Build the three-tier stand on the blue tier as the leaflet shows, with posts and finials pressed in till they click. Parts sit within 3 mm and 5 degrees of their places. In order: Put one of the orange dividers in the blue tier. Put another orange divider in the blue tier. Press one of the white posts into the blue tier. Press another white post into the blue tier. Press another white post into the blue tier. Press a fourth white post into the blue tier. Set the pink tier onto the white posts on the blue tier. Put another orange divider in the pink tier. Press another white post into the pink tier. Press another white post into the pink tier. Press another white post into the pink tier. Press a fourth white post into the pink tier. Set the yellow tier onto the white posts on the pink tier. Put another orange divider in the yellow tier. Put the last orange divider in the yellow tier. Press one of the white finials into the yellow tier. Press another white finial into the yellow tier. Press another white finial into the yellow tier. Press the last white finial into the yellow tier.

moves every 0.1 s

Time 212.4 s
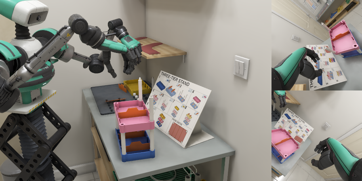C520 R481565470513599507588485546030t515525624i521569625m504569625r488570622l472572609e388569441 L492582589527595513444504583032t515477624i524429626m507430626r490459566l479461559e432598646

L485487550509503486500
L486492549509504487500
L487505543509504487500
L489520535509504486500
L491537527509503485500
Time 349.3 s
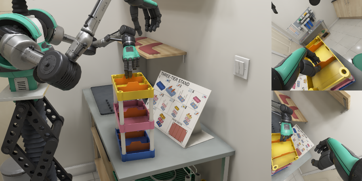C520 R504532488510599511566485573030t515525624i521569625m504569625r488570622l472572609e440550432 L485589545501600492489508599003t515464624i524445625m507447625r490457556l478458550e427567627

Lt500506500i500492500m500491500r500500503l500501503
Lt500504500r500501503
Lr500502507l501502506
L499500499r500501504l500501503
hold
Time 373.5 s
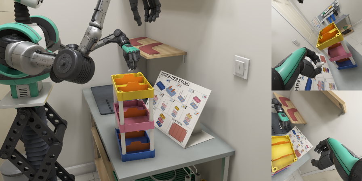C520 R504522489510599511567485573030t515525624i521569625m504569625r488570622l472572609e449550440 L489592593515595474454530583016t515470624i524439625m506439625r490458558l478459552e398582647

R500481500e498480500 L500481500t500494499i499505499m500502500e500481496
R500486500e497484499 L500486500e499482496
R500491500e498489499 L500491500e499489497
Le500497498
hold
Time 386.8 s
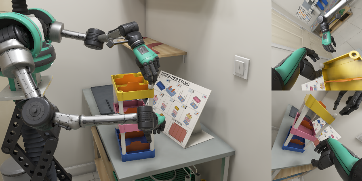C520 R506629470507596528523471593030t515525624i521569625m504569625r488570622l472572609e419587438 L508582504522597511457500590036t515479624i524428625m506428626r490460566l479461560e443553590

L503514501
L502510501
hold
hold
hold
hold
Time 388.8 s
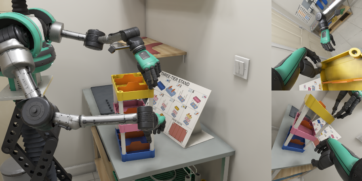C520 R506629470507596528523471593030t515525624i521569625m504569625r488570622l472572609e419587438 L509587504522597510457500590017t514470625i525439626m506437625r490460566l479461560e443554590

Lm500506499r500500497l500500497
Li499503499m500504499
Lt501495499i499504499r500500497
Lt501494498r500500497l501500498
Lm500504498l501499498
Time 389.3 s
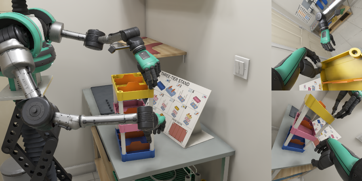C520 R506629470507596528523471593030t515525624i521569625m504569625r488570622l472572609e419587438 L509587504522597510457500590016t515470624i524439626m506439626r490460562l479461557e443554590

Lr500500497l501499498
Li499504498l500500498
Lt501489497i499507497m500507497r500499498l500500498
L499501501t501483495i499510497m499510496r500499498l500499498
L499503501t501482494
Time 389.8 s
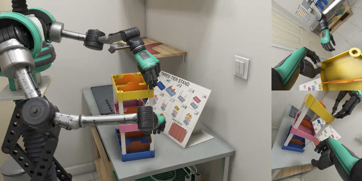C520 R506629470507596528523471593030t515525624i521569625m504569625r488570622l472572609e419587438 L509587504522597510457500590015t515469624i524439625m506439625r490459559l479460553e443554590

L499506501i498510497m499510496r500499498l500499498
L500508501t502482494
L500510501m500511496l500499499
L500512501i498509497r499499499
L501513501
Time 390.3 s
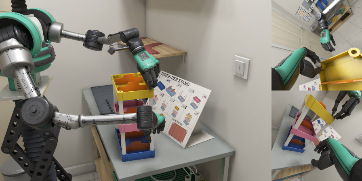C520 R506629470507596528523471593030t515525624i521569625m504569625r488570622l472572609e419587438 L509588504523597510457501590013t514468623i524440625m506439625r490458557l478458551e443555590

L501513502
hold
L500509502
L501503502
L501499502
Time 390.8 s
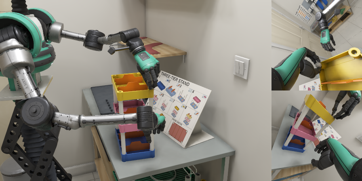C520 R506629470507596528523471593030t515525624i521569625m504569625r488570622l472572609e419587438 L509588504523597510457501590014t514468624i524440625m506439625r490457556l478458551e443555590

L500496502
L500494501
L499493501
hold
hold
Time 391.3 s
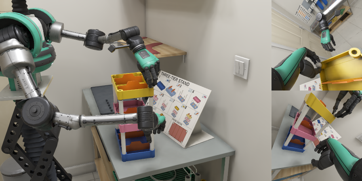C520 R506629470507596528523471593030t515525624i521569625m504569625r488570622l472572609e419587438 L509586504522597510457500590014t514469624i524440625m506439626r490457556l478458551e443554590

hold
L500499500
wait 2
L499502501t501486496i499507498m500508497
L499504501t500495499i500502499m500503499
L500504501t500501500i500499500m500499500
Lt500501500m500499500
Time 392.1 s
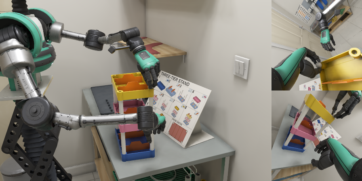C520 R506629470507596528523471593030t515525624i521569625m504569625r488570622l472572609e419587438 L509587504522597510457500590016t514470624i524439625m506438626r490457556l478458551e443554590

Lt500502500i499498500m500499500
Lt500502500i500498500m500498500
Lt500506500i500493500m500493499r500501501l500501501
Lt500508500i500490499m500489498r500501504l500500503
Lt501506500i500492500m500492499l500501504
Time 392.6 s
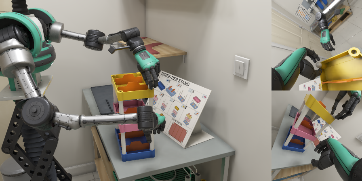C520 R506629470507596528523471593030t515525624i521569625m504569625r488570622l472572609e419587438 L509587504522597510457500590032t514477624i524430625m506429625r490459559l478458553e443554590

L499497500i500496500m500497500r500501507l501502506
L498492499
L496484499r500501505l500500502
L493478500r500500502l500500502
L487475509499501501500
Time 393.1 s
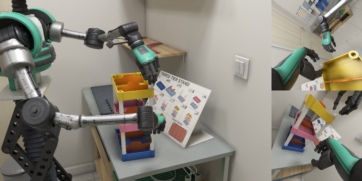C520 R506629470507596528523471593030t515525624i521569625m504569625r488570622l472572609e419587438 L507582504522597510457500590036t515478624i524428625m506428625r490460565l478460558e443552591

L481476520498502502500r500500501
L475481533496503502500e496503540
L471487542495505503500e490507550
L468490547495505504500
L468489548495505504500
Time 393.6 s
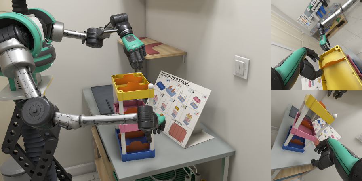C520 R506629470507596528523471593030t515525624i521569625m504569625r488570622l472572609e419586438 L492572522519598501463506593036t515478624i524428625m506428625r490460566l478460560e440554611

L467490547495506504500
L467490546495506504500
L467491546496505504500
L468491547496505505500
L468490548495506505500
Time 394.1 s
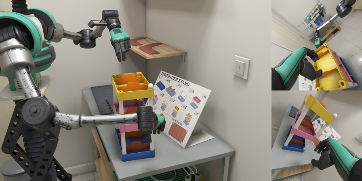C520 R506629470507596529523471593030t515525624i521569625m504569625r488570622l472572609e419586438 L475567545513599491471512595036t515478624i524428625m506428625r490460566l478460560e425559634

L469491547495505504500
L473497546496503504500
L480504544
L493517542500497502500e461494527
L504528541502492501500
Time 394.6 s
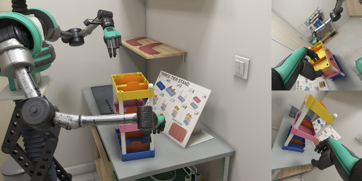C520 R506629470507596529523471593030t515525624i521569625m504569625r488570622l472572609e419587438 L466570567510599487471516594036t515478624i524428625m506428625r490460566l478460560e405558651

L511535540503489501500
L513537540504489500500
L514538540504488500500
L513538539504488499500
L513538539504488499500
